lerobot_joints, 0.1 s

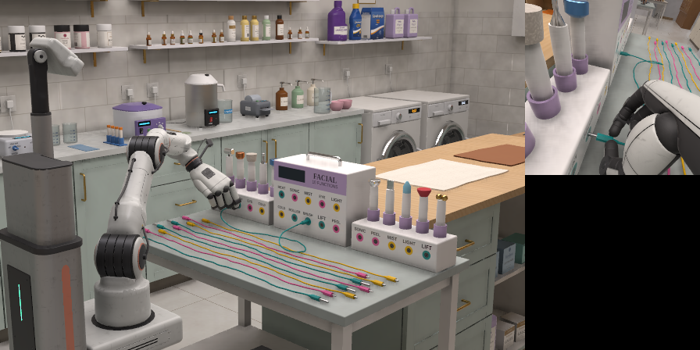R joints -38 44 59 -76 107 113, 720 279 41, 43 -2 -90, -9 -100 -2, 0, tips 24 50 155, 26 79 157, 9 64 89, -14 59 80, -31 60 72. Torso joints 309. Base. Camera -1010 -1598 746, 69 69 -22, 70 -71 0
{"j1.pos": -37.5, "j2.pos": 43.9, "j3.pos": 59.1, "j4.pos": -75.6, "j5.pos": 107.2, "j6.pos": 112.7, "grip.pos": 0, "thumb_x.pos": 24.0, "thumb_y.pos": 50.3, "thumb_z.pos": 154.8, "index_x.pos": 26.2, "index_y.pos": 79.2, "index_z.pos": 156.6, "middle_x.pos": 9.4, "middle_y.pos": 63.6, "middle_z.pos": 88.6, "ring_x.pos": -13.9, "ring_y.pos": 59.5, "ring_z.pos": 79.7, "little_x.pos": -31.2, "little_y.pos": 59.5, "little_z.pos": 72.3, "t1.pos": 308.8, "forward.pos": 0.0, "left.pos": 0.0, "turn_left.pos": 0.0}

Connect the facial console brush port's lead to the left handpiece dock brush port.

{"j1.pos": -37.7, "j2.pos": 43.5, "j3.pos": 59.8, "j4.pos": -75.5, "j5.pos": 107.1, "j6.pos": 113.1, "grip.pos": 4, "thumb_x.pos": 24.0, "thumb_y.pos": 45.7, "thumb_z.pos": 154.8, "index_x.pos": 25.7, "index_y.pos": 84.7, "index_z.pos": 156.6, "middle_x.pos": 9.4, "middle_y.pos": 63.1, "middle_z.pos": 90.0, "ring_x.pos": -14.1, "ring_y.pos": 59.1, "ring_z.pos": 79.6, "little_x.pos": -30.9, "little_y.pos": 59.0, "little_z.pos": 73.3, "t1.pos": 308.8, "forward.pos": -0.1, "left.pos": 0.0, "turn_left.pos": 0.0}
